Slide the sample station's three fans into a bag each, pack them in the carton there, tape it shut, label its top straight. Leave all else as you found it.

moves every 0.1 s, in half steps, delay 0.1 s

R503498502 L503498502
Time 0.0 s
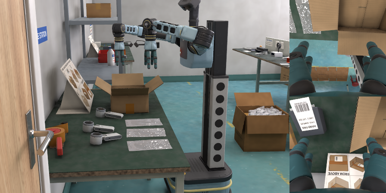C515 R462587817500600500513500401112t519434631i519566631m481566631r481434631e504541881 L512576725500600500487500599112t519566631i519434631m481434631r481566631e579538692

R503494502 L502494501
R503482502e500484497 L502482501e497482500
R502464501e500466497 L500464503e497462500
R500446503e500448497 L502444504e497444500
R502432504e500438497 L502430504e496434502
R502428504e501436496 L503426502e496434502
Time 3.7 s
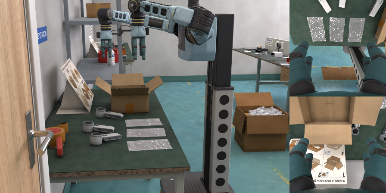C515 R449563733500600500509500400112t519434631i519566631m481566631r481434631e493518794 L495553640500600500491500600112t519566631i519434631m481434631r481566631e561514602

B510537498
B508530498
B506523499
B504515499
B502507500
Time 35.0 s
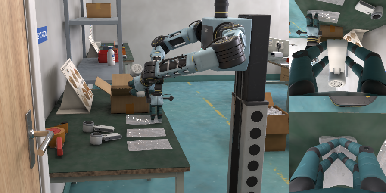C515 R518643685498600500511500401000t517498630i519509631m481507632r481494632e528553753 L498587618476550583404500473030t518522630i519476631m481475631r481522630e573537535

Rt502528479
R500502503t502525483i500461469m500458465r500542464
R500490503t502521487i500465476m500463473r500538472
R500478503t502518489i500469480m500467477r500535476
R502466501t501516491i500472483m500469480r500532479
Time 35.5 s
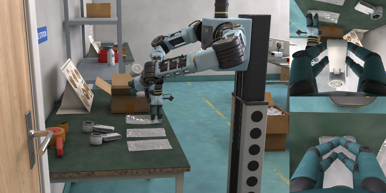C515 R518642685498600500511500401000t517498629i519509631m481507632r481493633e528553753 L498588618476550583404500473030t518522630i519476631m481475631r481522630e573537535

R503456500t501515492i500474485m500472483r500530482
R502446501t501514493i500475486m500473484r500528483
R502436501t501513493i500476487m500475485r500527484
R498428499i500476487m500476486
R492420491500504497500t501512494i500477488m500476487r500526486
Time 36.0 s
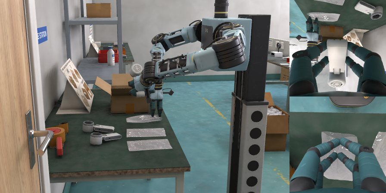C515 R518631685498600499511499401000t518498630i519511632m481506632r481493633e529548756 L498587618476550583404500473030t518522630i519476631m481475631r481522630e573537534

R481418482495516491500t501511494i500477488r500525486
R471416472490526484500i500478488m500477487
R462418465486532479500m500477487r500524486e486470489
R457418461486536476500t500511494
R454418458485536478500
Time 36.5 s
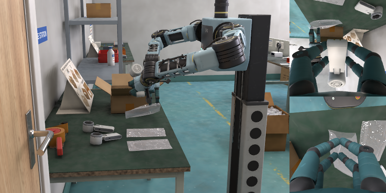C515 R513616680506600494497494400000t519498630i519510632m481507632r481494633e527542756 L498587618476550583404500473030t518522630i519476631m481475631r481522630e573537534

R455420457485536478500i500478489
R455420454485536478500
R455426454483538476500
R457436458483538476500
R461450462483538476500r500523487
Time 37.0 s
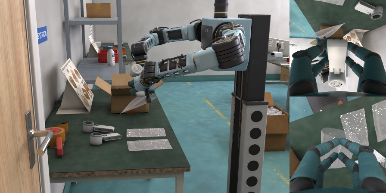C515 R504601671518596481471487405000t519498630i519510632m481507632r481493633e523540751 L498587618476550583404500473030t518522630i519476631m481475631r481522630e573536534

R468462470483540476500m500477488
R473472473483540476500
R475476477483542476500
R476480479483542476500
R476482479483542476500i500479489
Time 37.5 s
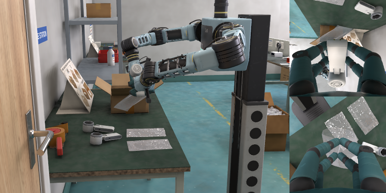C515 R498594665526590464444484418000t519498630i519510632m481506632r481493633e523541750 L498587618476550583404500473030t518522630i519476631m481475631r481522630e573536534

R476482479481540475500e500508497
R476484479483540474500
R476484476481540475500
R476484476483542476500
R477484477483542476500m500477487
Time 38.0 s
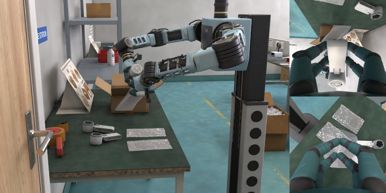C515 R493591659529579447422487439000t519498630i519510632m481507632r481493633e523543750 L498587618476550583404500473030t518522630i519476631m481475631r481522630e573536534

R477484477483542476500
R476484479483540476500
R475484477481540475500
R479486478485538478500
R486490486490526484500
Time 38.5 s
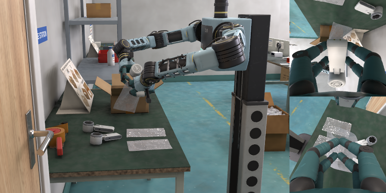C515 R487587654524568431407497464000t519497630i519510631m481506632r481493633e524546750 L498587618476550583404500473030t518522630i519476631m481475631r481522630e573536534

hold
R498496499497506498500
Lt501470487
hold
hold
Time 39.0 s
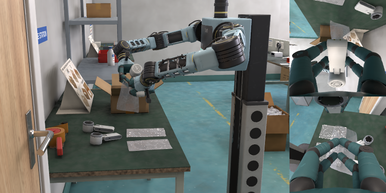C515 R486586653521564426404500473000t519497630i519510631m481506632r481493633e525547751 L498587618476550583404500473030t519522630i519476631m481475631r481522630e573536534

hold
hold
R504500501
hold
hold
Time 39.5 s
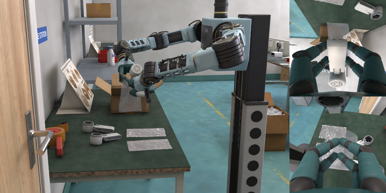C515 R486586652521564426404500473000t519497630i519510631m481506632r481493633e525547751 L498587618476550583404500473030t519522630i519476631m481476631r481522630e573536534

hold
R503498502
hold
hold
hold
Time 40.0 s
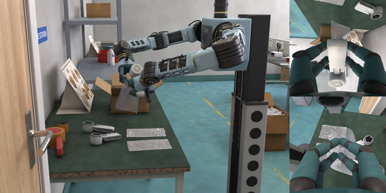C515 R486586653521564426404500473000t519497630i519510631m481506632r481493633e525547751 L498587618476550583404500473030t519522630i519476631m481476631r481522630e573536534

hold
hold
hold
hold
hold
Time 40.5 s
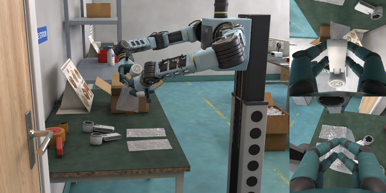C515 R486586653521564426404500473000t519497630i519510631m481506632r481493633e525547751 L498587618476550583404500473030t519522630i519476631m481476631r481522630e573536534

hold
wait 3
L488516508507504498500
L475534516515508494500e460556522
L468546521522512492500e457590532
L471550520524512489500e470610538
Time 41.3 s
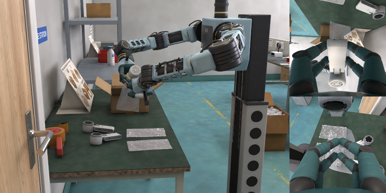C515 R486586653521564426404500473000t519497630i519510631m481506632r481493633e525547751 L494592621482545588403505478030t519522630i519476631m481476631r481522630e569542537

L479546517519506492500e484598536
L490544515e492576529
L496540512e497556523
L499536512e499544520
L498534509e499540520
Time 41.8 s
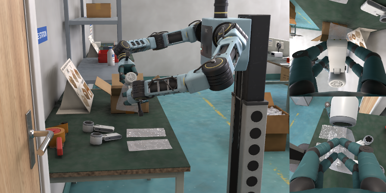C515 R486586653521564426404500473000t519497630i519510631m481506632r481493633e525547751 L492600623485539591402509480030t519522630i519476631m481476631r481522630e567557542

L501534506500500500500e502538520
L503532502e504536518
L504528501e505534517
L504522498e506530515
L504520498e507526513
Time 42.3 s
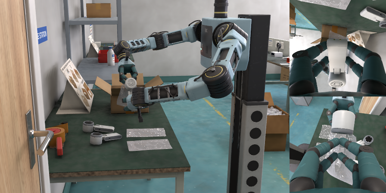C515 R486586653521564426404500473000t519497630i519510631m481506632r481493633e525547751 L492606623486539591402509481030t519522630i519476631m481476631r481522630e568564545

L502512497e505518509
hold
hold
L503500500
hold
hold
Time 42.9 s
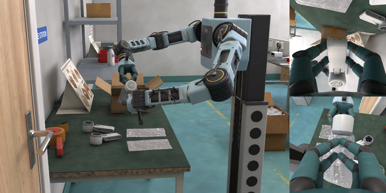C515 R486586653521564426404500473000t519497630i519510631m481506632r481493633e525547751 L492608623486539591402509480030t519522630i519476631m481476631r481522630e569566546

L505496497490500500500
L508494493481500498500
L509490492474500497500
L507486491470502496500
L507480488464502494500
L506476489455502492500
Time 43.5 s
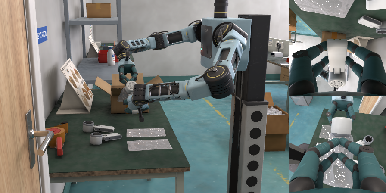C515 R486586653521564426404500472000t519497630i519510631m481506632r481493633e525547751 L493607621487552584402508480030t519522630i519476631m481476631r481522630e568561544

L506470487451502492500
L504468488451502492500
L503474490462500496500
hold
hold
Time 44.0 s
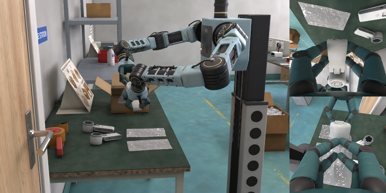C515 R486586653521564426404500472000t519497630i519510631m481506632r481493633e525547751 L493603618490575565403507478030t519522631i519476631m481476631r481522630e564554542

hold
hold
hold
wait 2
L503484500482500496500
L505472497465502493500
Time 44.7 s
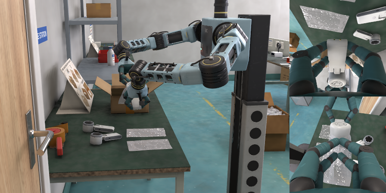C515 R486586653521564426404500473000t519497630i519510631m481506632r481493633e525547751 L494602618491579561403506478030t519522631i519476631m481476631r481522630e563554543

L505460497449502490500
L504456498442500490500
L502456501442498490500e427466537
L502456504442498490500
L502456507443500491500
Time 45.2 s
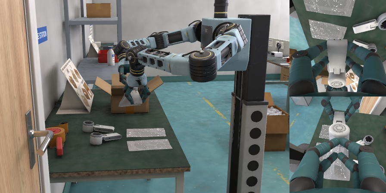C515 R486586653521564426404500473000t519497630i519510631m481506632r481493633e525547751 L494595617497595531403505476030t519522631i519476631m481476631r481522630e552548548

L502458507446500491500
L502470507459500493500
L502482504
hold
hold
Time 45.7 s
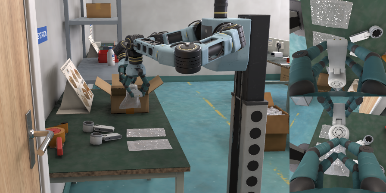C515 R486586653521564426404500472000t519497630i519510631m481506632r481493633e525547751 L494590618501600507403503475030t519522631i519476631m481476631r481522630e542544555

L503498500
hold
Lt499471487i501548466m501547470r501456471
hold
hold
L503492505488498499500
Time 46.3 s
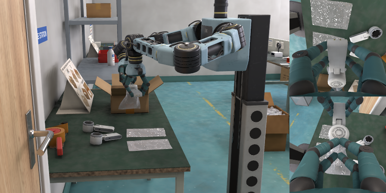C515 R486586653521564426404500472000t519497630i519510631m481506632r481493633e525547751 L494590618501600507403503475030t518522631i519476631m481476631r481522630e542544555

R503498500504500501500 L504484511477498497500
L505478517467498497500
R502498501506500502500 L502476520462498496500e451464558
R502498501504500501500 L500476526462498493500e447454570
L498476529461498492500e449442574
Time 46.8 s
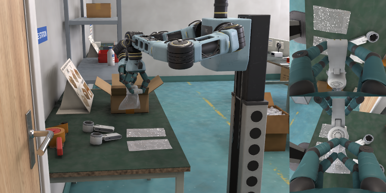C515 R486586653521566428404500472000t519497630i519510631m481506632r481493633e524546751 L494587620504599488404500473030t518522631i519476631m481476631r481522630e535539564

Re498494499 L495478532462498490500e451444584
L492480532462500490500e456446588
R502498501496500499500 L491484534466500491500e464458591
R504500501491500498500 L491488534471500492500e473468583
R504502501488500496500 L492492532475502496500e478472579
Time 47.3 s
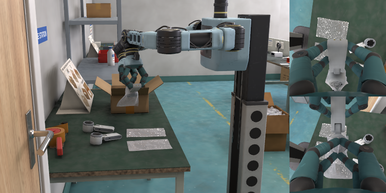C515 R486586653521566427404500472000t519497630i519510631m481506632r481493633e525546751 L493583626511593464404500473030t518522631i519476631m481476631r481522630e527530580

R503502500485500496500 L495494529477504500500e485476567
R503502500485500496500 L499498524479508507500e491472554
R501500498485502496500 L501502521482510514500e494466546
R504502498490502497500 L505506517485512516500e498468532
R504502498491500498500 L504506511489510514500e500474523
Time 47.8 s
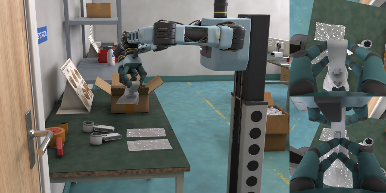C515 R486587653522558422404500473000t519497630i519510631m481506632r481493633e526549752 L492583631505587450403493477030t518522631i519476631m481476631r481522630e525524591

hold
hold
R501498498498500499500
R501498498 L503498500
hold
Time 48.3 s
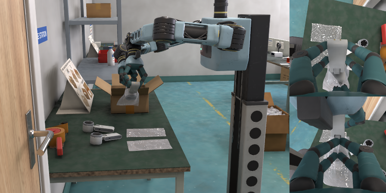C515 R486587653523556420404500473000t519497630i519510631m481506632r481493633e526550752 L492584632501585448403489480030t518522631i519476631m481476631r481522630e525522593

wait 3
R502498497 L502498497
hold
L504500495
hold
R504500498
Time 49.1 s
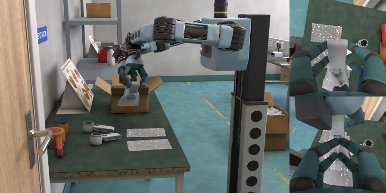C515 R486587652523556420404501473000t519497630i519509631m481506632r481493633e526550752 L492584631501585448403489480030t518522631i519476631m481476631r481522630e525522592

L503498500
hold
hold
L509500502492516519500e504468508
L514504501484530536500e510436516
L520506503479542549500e513430523
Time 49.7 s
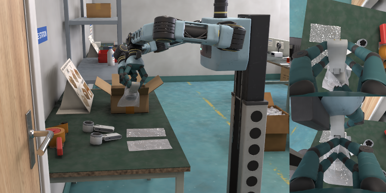C515 R486587652523556420404501473000t519497630i519509631m481506632r481493633e526550752 L492584632491583445403481487030t518522631i519476631m481476631r481522630e525518593

L522506502476546553500e512442527
L520506503475548554500
R501498498 L518506504475550554500
R501500498497500500500 L515502507467554548500
R501500498496500499500 L513498506455558541500
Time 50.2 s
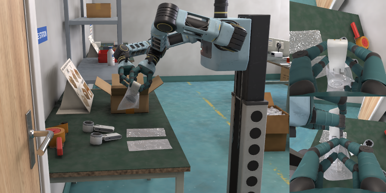C515 R486587652523555420404500472000t519497630i519509631m481506632r481493633e526550752 L494585632445561443418448524030t518522631i519476631m481476631r481522630e527509600

R501500498494500498500 L511494509446560536500
R502500497493500499500 L510492510441562532500e509500579
R502500497491500498500 L508492512441562532500e510506577
R502500497491500498500 L507490513441560530500e513510574
L506490515440554518500e509512553
